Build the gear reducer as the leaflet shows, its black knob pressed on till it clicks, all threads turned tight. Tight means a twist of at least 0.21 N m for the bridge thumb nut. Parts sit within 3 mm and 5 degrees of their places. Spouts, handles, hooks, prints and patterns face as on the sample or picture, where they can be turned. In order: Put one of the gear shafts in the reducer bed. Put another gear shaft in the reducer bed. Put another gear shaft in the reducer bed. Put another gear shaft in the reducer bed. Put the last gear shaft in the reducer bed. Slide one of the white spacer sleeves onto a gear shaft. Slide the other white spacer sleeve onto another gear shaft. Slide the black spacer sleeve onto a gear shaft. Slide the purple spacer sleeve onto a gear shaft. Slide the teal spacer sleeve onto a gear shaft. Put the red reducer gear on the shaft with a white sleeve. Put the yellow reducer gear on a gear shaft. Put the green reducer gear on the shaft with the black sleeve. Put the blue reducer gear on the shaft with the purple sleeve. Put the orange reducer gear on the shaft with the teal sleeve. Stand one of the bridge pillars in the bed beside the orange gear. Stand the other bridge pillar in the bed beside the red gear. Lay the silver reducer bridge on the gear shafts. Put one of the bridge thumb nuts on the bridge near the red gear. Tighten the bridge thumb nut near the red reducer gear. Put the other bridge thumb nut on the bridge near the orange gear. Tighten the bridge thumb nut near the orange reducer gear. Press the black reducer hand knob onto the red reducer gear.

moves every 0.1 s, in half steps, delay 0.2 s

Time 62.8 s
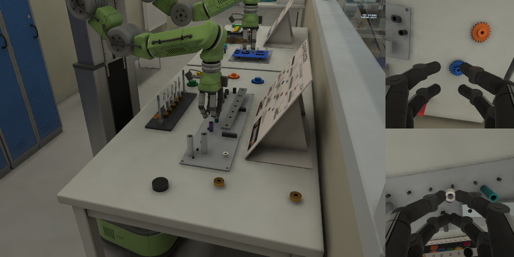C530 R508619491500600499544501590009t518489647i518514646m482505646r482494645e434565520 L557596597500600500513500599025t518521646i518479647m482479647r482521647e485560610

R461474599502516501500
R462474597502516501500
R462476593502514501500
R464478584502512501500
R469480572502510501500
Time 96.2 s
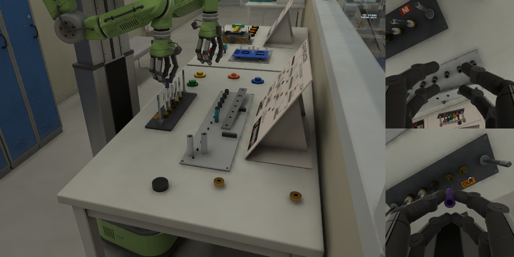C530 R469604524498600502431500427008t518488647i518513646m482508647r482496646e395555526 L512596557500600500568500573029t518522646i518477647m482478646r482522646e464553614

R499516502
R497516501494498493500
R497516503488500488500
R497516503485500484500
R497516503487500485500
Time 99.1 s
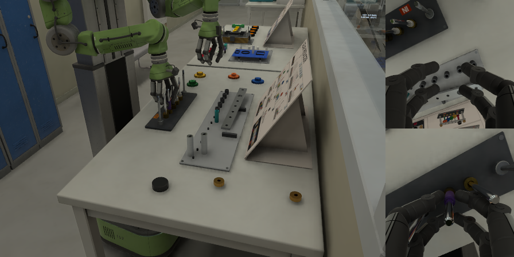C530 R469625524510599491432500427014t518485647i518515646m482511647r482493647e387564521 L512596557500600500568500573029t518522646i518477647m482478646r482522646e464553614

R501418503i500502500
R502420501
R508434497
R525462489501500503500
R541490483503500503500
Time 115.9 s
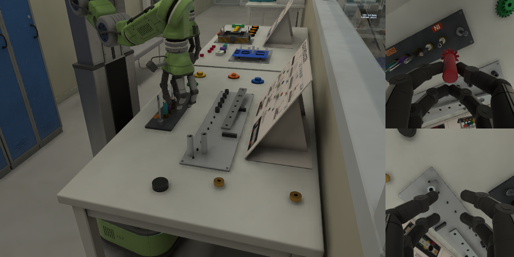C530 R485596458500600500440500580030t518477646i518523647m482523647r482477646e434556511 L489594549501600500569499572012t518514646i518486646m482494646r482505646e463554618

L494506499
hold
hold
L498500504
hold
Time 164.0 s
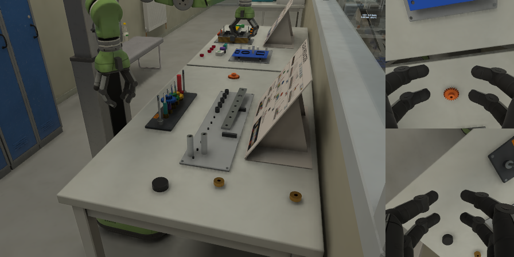C530 R439596467500600500580500559030t518477646i518523647m482523647r482477646e421560537 L561598659500600499589500455053t519534634i518466634m482466634r482534634e486550655

L528494546
L520496533
L513498524501502498500
L506498511
hold
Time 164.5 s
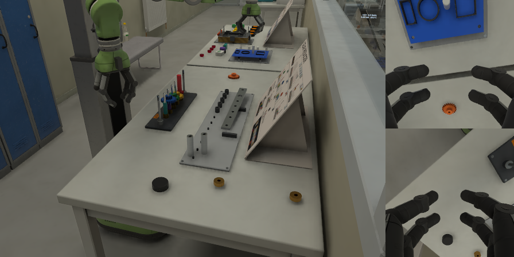C530 R439596467500600500580500559030t518477646i518523647m482523647r482477646e421560537 L571598673500600499589500454053t519534634i518466634m482466634r482534634e495546661

hold
hold
L497498501
L497498501
L496498498
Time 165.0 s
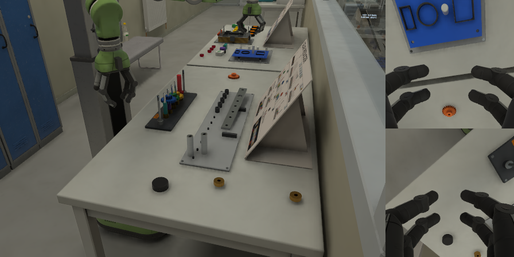C530 R439596467500600500580500559030t518477646i518523647m482523647r482477646e421560537 L572598674500600500588500453053t519534634i518466634m482466634r482534634e496546661

hold
hold
hold
B500498501
B500492503
B501482505
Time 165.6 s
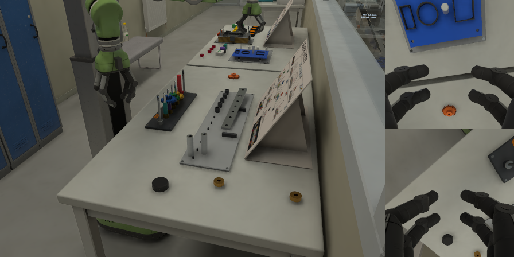C530 R439596467500600500580500560030t518477646i518523647m482523647r482477646e421560537 L571598674500600500588499453053t519534634i518466634m482466634r482534634e496546661

B501473508
B502464511
B502457513
B503451515
L498498499 B503446516
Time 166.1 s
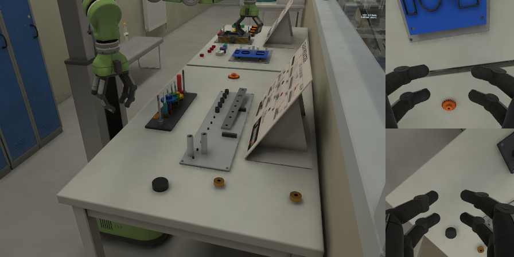C530 R440596452500600500578500562030t518477646i518523647m482523647r482477646e420560521 L565598664500600500590499456053t519534634i518466634m482466634r482534634e490546648

B503442518
B503441518
B503440519
B503441518
B503443518
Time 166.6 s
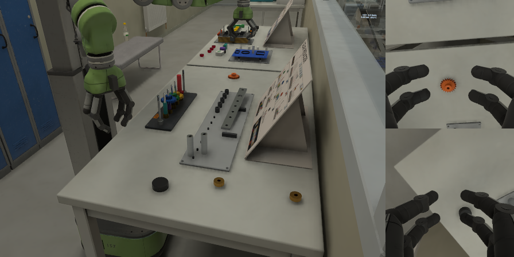C530 R444596424500600500574500567030t518477646i518523647m482523647r482477646e419560491 L554598643500600500593499463053t519534634i518466634m482466634r482534634e480546623

B503447516
B503452515
B502459512
B502466510
B501474508
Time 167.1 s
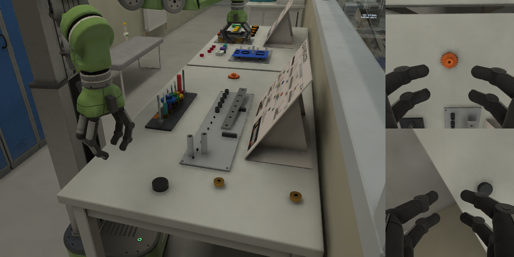C530 R449597398500600501570500572030t518477646i518523647m482523647r482477646e419560465 L545597623501600500595500468053t519534634i518466634m482466634r482534634e473546599

B501483506
B500493502
hold
hold
hold
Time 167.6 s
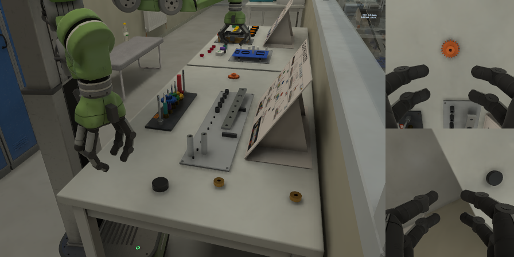C530 R450597391500600500569500573030t518477646i518523647m482523647r482477646e420560457 L543597618501600500595500470053t519534634i518466634m482466634r482534634e471546593

hold
hold
L497516497
L500540500
L500566504
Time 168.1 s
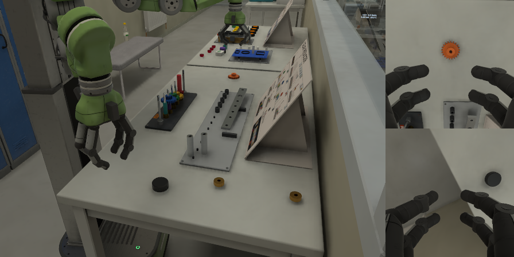C530 R450596392500600500569500573030t518477646i518523647m482523647r482477646e420560457 L543598619501600500595499470053t519534634i518466634m482466634r482534634e471546593

L502584505
L502592505
L503588503
L501574503
L500558500
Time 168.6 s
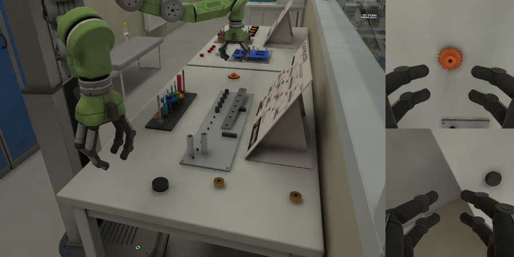C530 R450596392500600500569500573030t518477646i518523647m482523647r482477646e420560457 L544621620500600499595500470053t519534634i518466634m482466634r482534634e472554593

L500540500
L497524501
L497512501
hold
hold
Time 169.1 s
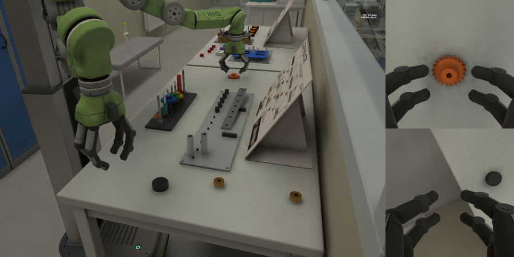C530 R450596392500600500569500573030t518477646i518523647m482523647r482477646e420560457 L545632620500600500595500470053t519534634i518466634m482466634r482534634e473556594

L497498501502502501500
hold
L498498499500500500500
hold
L499508502
L498518504
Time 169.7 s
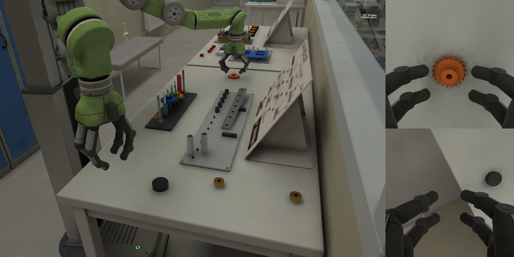C530 R450596392500600500569500573030t518477646i518523647m482523647r482477646e420560457 L545632620500600500595500469053t519534634i518466634m482466634r482534634e473556594

L497526503
L497526501
L498522499
L498516499t500497497i500503497m500503497r500497497
L500508500t500491497i500508497m500508497r500492497
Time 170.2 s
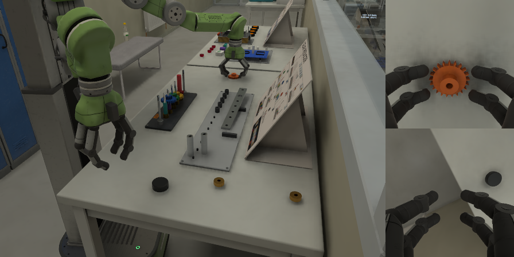C530 R450596392500600500569500573030t518477646i518523647m482523647r482477646e420560457 L545638620500600500595500469053t519534634i518466634m482466634r482534634e474557594

L497506501t500499499i500501500m500502500r500498500
L497502501t500498500i500504500m500504500r500496500
Lt500497498i500507498m500508498r500493498
Lt500494497i500509497m500509497r500491497
Lt500492497i500513495m500513495r500487495
Li500509497m500507497r500492497
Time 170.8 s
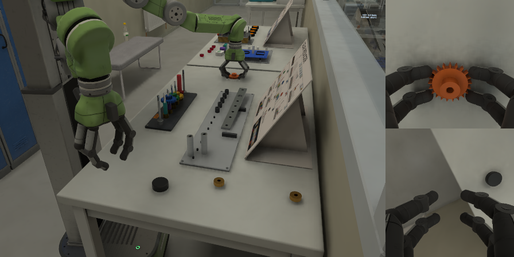C530 R450596391500600500569500573030t518477646i518523647m482523647r482477646e420560457 L545639620500600500595500469042t519529631i518472631m482472631r482528631e475557594

Lr500494498
hold
hold
L497490497
L495480491
L491470472
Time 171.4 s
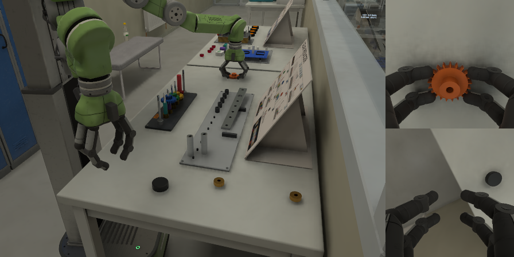C530 R450596392500600500569500573030t518477646i518523647m482523647r482477646e420560457 L545639620500600500595500469040t519528631i518472631m482474630r482526630e475557594

L482466452
L477468439
L477474435t500492497i500511495m500507497r500493497
L481482441i500512495m500508497r500491497
L484486449t500491497i500513495m500509497
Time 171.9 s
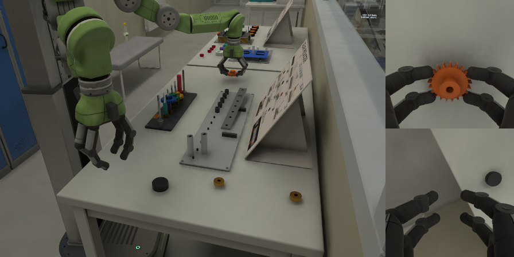C530 R450596392500600500569500573030t518477646i518523647m482523647r482477646e420560457 L541632609500600501595500469040t519528631i518472631m482474630r482526630e468560589

L480484438i500512496
L474478418
L470474407
L466472401
L463474399
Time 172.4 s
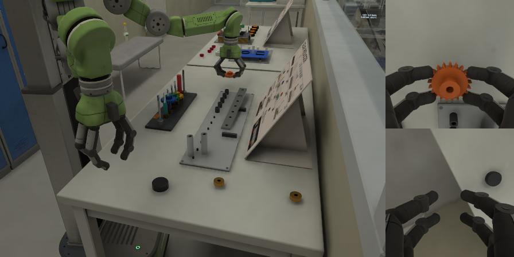C530 R450596392500600500569500573030t518477646i518523647m482523647r482477646e420560457 L536627590500600501595500469040t519528631i518472631m482475630r482526630e460563580

L462474401
L455474407
L444476411
L435476417
L425476424
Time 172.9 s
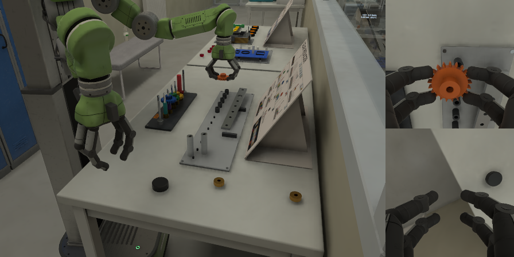C530 R450597391500600500569500573030t518477646i518523647m482523647r482477646e420560457 L523619560501600501595500469040t519528631i518472631m482475630r482526630e447565571

L419478428
L417480431
L416480433
L419478432
L422480436
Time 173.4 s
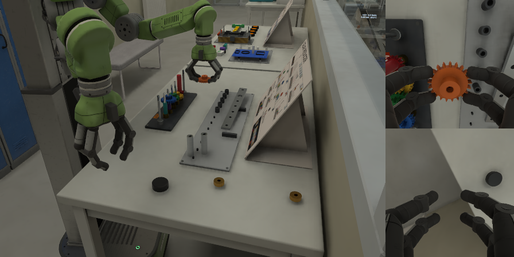C530 R450597391500600500569500573030t518477646i518523647m482523647r482477646e420560457 L501613540501600501595499469040t519528631i518472631m482475630r482526630e432565571

L427482443
L440486453
L450488460t500491496i500512495m500508498
L453490463
L453490463
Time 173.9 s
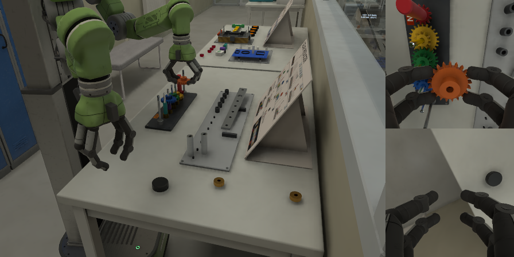C530 R450597391500600500569500573030t518477646i518523647m482523647r482477646e420560457 L485608526501600501595500469040t519528631i518472631m482475630r482526630e427565572

L447494458
L443500456
L456508467
L475514482
L489516495
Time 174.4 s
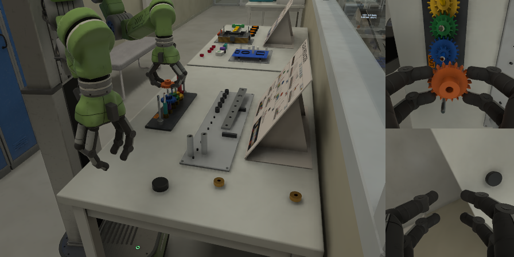C530 R450597391500600500569500573030t518477646i518523647m482523647r482477646e420560457 L471607514500600501595500469040t519527631i518472631m482474630r482525630e425565572

L496512500
L499506502
L499502502
hold
hold
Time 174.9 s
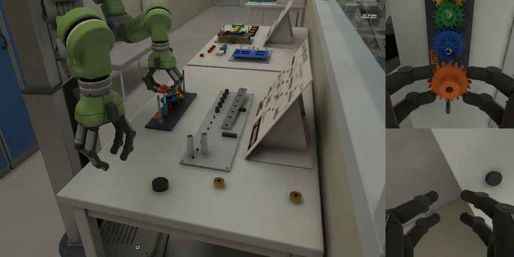C530 R450597391500600500569500573030t518477646i518523647m482523647r482477646e420560457 L469610512500600500595500469040t519527631i518472631m482474630r482525630e425567572

hold
hold
L500500504
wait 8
L497504503498500499500
L495510502496500500500
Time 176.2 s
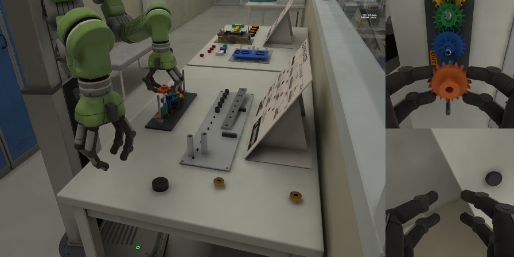C530 R450597391500600500569500573030t518477646i518523647m482523647r482477646e420560457 L469611512500600500595500469040t519527631i518472631m482474630r482525630e425567572

L496516500
L497520501
L497528501
L497534501
L499530502
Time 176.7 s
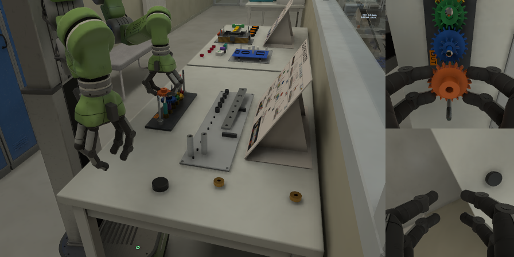C530 R450597391500600500569500573030t518477646i518523647m482523647r482477646e420560457 L469614512500600499595500469040t519527631i518472631m482474630r482525630e424569573

L498520504498500499500
L498510504
hold
hold
Lt500494497i501510496m501506498r501494498
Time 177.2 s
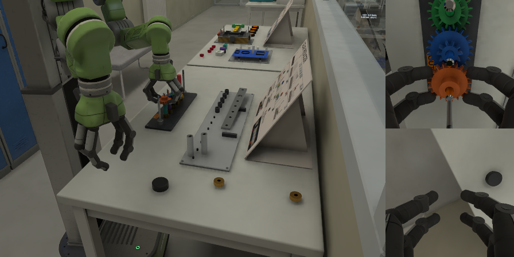C530 R450597391500600500569500573030t518477646i518523647m482523647r482477646e420560457 L469621512500600498595500469040t519527631i518472631m482474630r482525630e423572574

Lt500498499i500503499m500502499r500498499
Lt500501500i500499500m500499500r500501500
L498500504t500501500i500499500m500499500r500501500
Lt500502500i500499500m500498500r500502500
Lt500502500i500498500m500498500r500502500
Lt500505502i500494504m500493503r500507503
Lt500510508i500490510m500489508r500512508
Lt499508507i500493508m500491507
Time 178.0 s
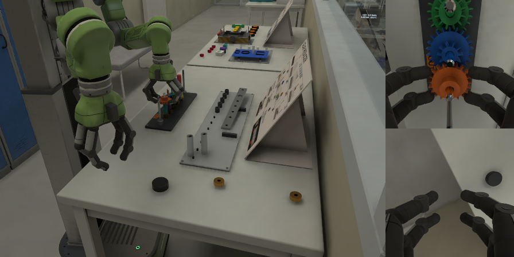C530 R450597391500600500569500573030t518477646i518523647m482523647r482477646e420560457 L469621512500600498595499469046t519531631i518469631m482471631r482528630e423572574

Lt499503504i500498503m500496504r500505504
Lr500500501
hold
Li500501499
hold
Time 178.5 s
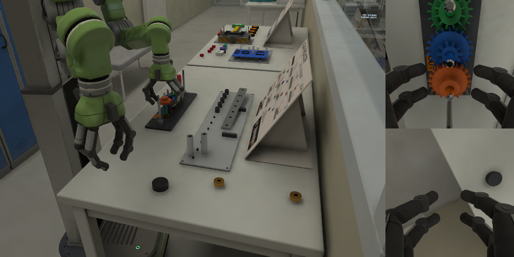C530 R450597391500600500569500573030t518477646i518523647m482523647r482477646e420560457 L469621512500600498595499469060t518538638i518462639m482462638r482538638e423572574

hold
hold
R510502511500508500500 L499480502e501488498
R526506521500516500500 L502460505
R540512532500526500500e504502515 L510446518e501492498
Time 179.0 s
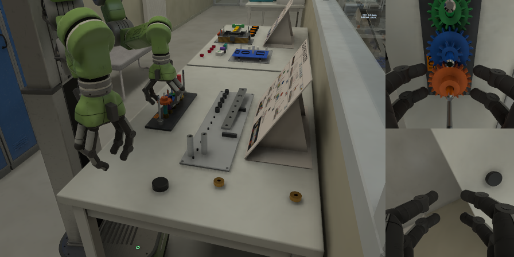C530 R450597392500600500569500572030t518477646i518523647m482523647r482477646e420560457 L469621512500600498595500469059t518538638i518463638m482462638r482538638e423572574

R553518544500536500500 L518440532
R564520558500544500500 L529448551
R569522567500550500500 L539464564
R568524573501554498500 L543480570502500501500
R564524577501556498500 L545490574
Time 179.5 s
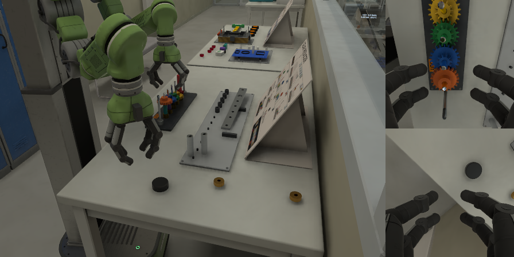C530 R466602405499600500591501542030t518477646i518523647m482523647r482477646e422565462 L475606522500600497595499469059t518538638i518463638m482462638r482538638e422566575

R558524579501554498500 L551492581
R553524581501554498500 L557492588e496472498
R547524581501552498500 L559494593
R540522580501548498500 L558494595
R533518572501542498500 L558492595
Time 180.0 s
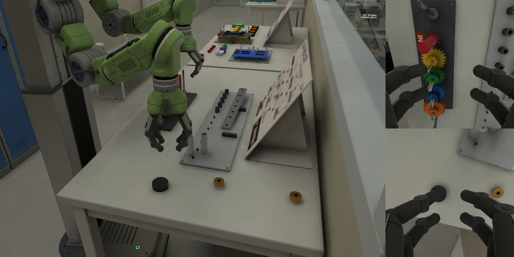C530 R481608424500600500600500497030t518477646i518523647m482523647r482477646e423572467 L488604542499600498595500469059t518538638i518463638m482462638r482538638e421562576

R524516562500536500500 L560492596
R516514551500530500500 L560492596503500497500
R511510543501524498500 L555492596
R508506530503516499500 L543492599
R504502520503510499500 L527492605
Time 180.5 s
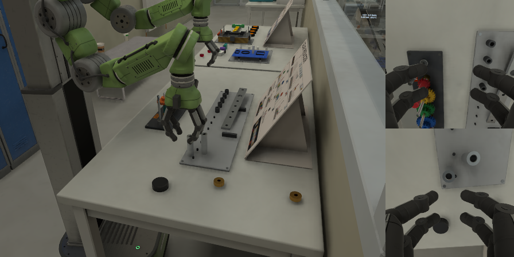C530 R489614441500600499593500463030t518477646i518523647m482523647r482477646e423577471 L505602568499600498595500469059t518538638i518463638m482462638r482538638e429558574

L504492607
R497500503500502500500 L481492608
L463490604503500499500
L452490601
L448492599
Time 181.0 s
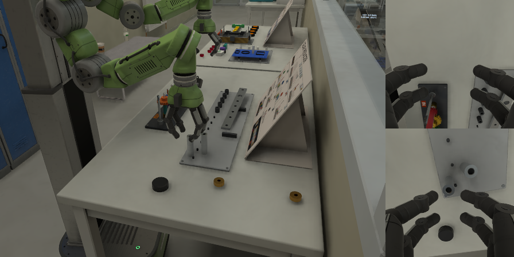C530 R490614445500600500590500456030t518477646i518523647m482523647r482477646e423578472 L506600600500600498595499469059t518538638i518463638m482462638r482538638e434555578

L447494597
L447494597
L447492597e503498517
L448492595
L451492588504500502500
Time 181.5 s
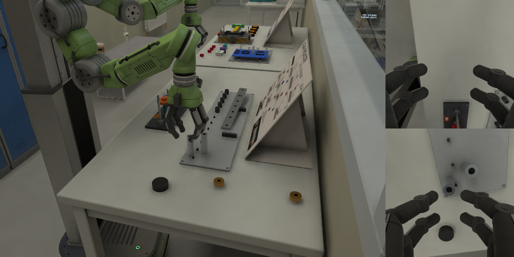C530 R490614445500600500590500456030t518477646i518523647m482523647r482477646e423578472 L492598627501600498595499469059t518538638i518463638m482462638r482538638e432553582

L459492576
L466494559
L477496540
L487498525
L492498512
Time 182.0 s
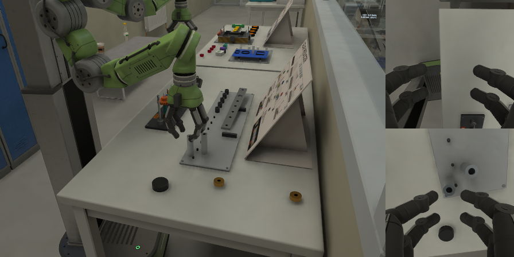C530 R490614445500600500590500456030t518477646i518523647m482523647r482477646e423578472 L482597645500600499595500469059t518538638i518463638m482462638r482538638e433551588

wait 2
R498498499
Re489474504
Re489476504
hold
L497498497
hold
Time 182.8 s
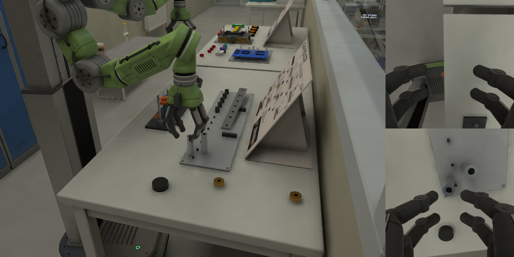C530 R490614445500600500590500456030t518477646i518523647m482523647r482477646e423578472 L481596647500600500595500469059t518538638i518463638m482462638r482538638e434551588

hold
hold
R499512502
R498524504501500498500t500502500i500497500m500497500r500502500
R498530504t500504500i500495500m500495500r500505500 L498500499
R499532502i500495500
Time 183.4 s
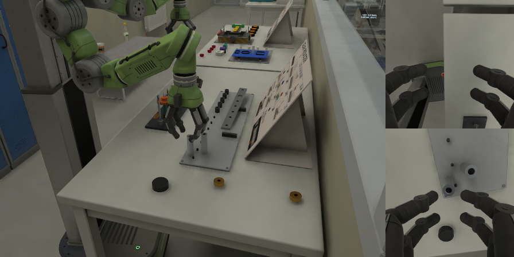C530 R490616445500600500590500456030t518477646i518523647m482523647r482477646e422579472 L481596646500600500595500469059t518538638i518463638m482462638r482538638e433551588

R498526499t500504500i500495500m500495500r500505500
R498518499t500504500i500495500m500495500r500505500
Rt500504500i500495500m500495500r500505500
Rt500504500i500495500m500495500r500505500
Rt500499500i500499500m500495500r500505500
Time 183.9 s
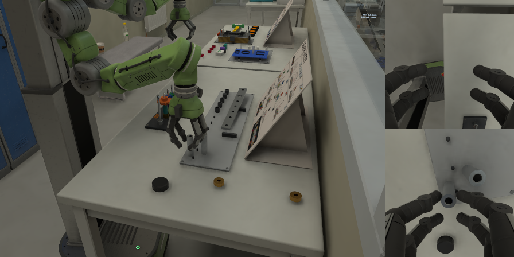C530 R490623446500600501590500456018t518483646i518517647m482516647r482483646e421580473 L481596646500600500595500469059t518538638i518463638m482462638r482538638e433551588

R498500499t500501499i500496498m500498499r500502499
Rt500506498i500490496m500493497r500507497
Rt500511496i500484493m500488494r500512494
Rt500513495i500483493m500487494r500513494
hold
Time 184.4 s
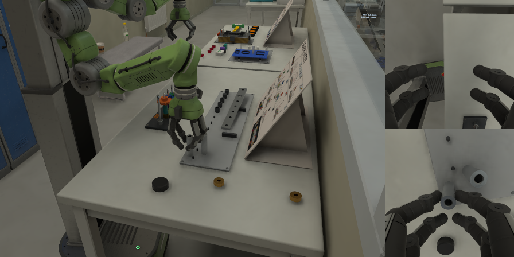C530 R490623446500600500590500456014t518484646i518514647m482510646r482490645e421580473 L481596646500600500595500469059t518538638i518463638m482462638r482538638e433551588

hold
R497484501i500483493
R498466504
R501452516500498500500
R507446534500494500500
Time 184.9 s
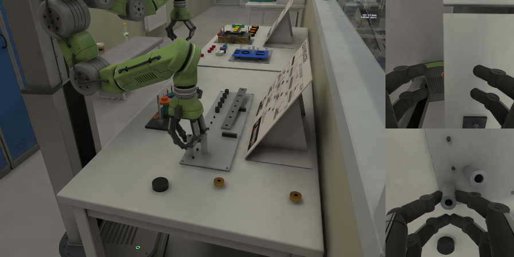C530 R490621446500600501590500456012t518485646i518513646m482506644r482494644e421580473 L481596646500600500595500469059t518538638i518463638m482462638r482538638e433551588

R508450550500490500500
R511458558500490500500
R511468558500490500500
R509476557502490501500
R507476561502488501500
